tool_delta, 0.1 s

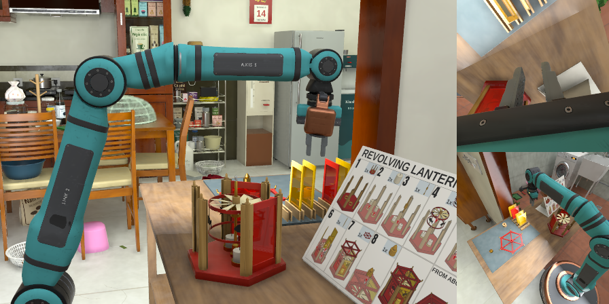R 232 270 1264, -3 100 0, 99 3 -10, 26. Camera 491, 0 21 98, 100 -1 0

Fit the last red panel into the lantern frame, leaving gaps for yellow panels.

R580534507500500475500
